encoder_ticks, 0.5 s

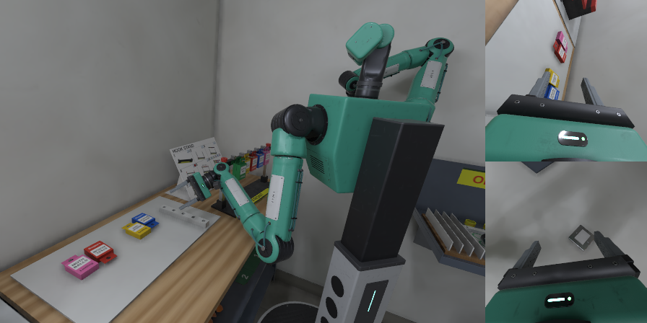R joints 155 34 -121 138 -69 114 -94, 362 -285 551, 25 -78 -58, 25 63 -74, 110. L joints -20 7 29 129 129 98 135, 217 611 170, -29 87 -39, 26 47 84, 65. Torso joints 795. Base. Camera -608 605 608, 91 -27 -31, -25 -96 9
3814,2429,673,3616,1261,3344,980,110,1815,2125,2383,3510,3513,3158,3587,65,795,0,0,2048

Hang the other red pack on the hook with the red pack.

3816,2430,674,3615,1262,3345,978,110,2044,2122,2681,3391,3676,3131,3465,65,794,0,0,2048
